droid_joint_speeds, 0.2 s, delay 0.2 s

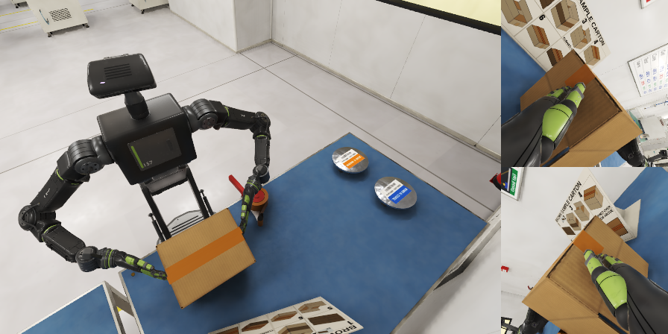R joints -9 55 -12 119 124 -33 28, 362 -132 1005, -15 99 3, 94 15 -30, 31, tips 55 104 74, 26 143 98, 3 157 98, -18 143 100, -40 123 85. L joints -11 58 -14 121 132 -29 21, 356 134 1007, -14 -99 5, -94 15 30, 32, tips 55 -104 74, 27 -143 97, 4 -157 97, -18 -145 98, -40 -123 85. Torso joints 461. Base. Camera 875 -31 1851, -58 32 -75, 51 86 -3

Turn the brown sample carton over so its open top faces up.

[0.85, 0.37, -0.55, 0.02, -0.09, -0.16, 1.43, 0.83, 0.000, 0.000, 0.000, 0.001, 0.000, -0.005, 0.006, 0.000, 0.001, 0.001, 0.007, -0.007, 0.000, 0.000, 0.000, 0.98, 0.36, -0.67, 0.03, -0.19, -0.15, 1.55, 0.83, 0.000, 0.000, 0.000, 0.000, 0.000, 0.000, 0.005, 0.007, 0.006, 0.000, 0.000, 0.000, 0.000, 0.000, 0.000, 0.001, 0.000, 0.000, 0.00]
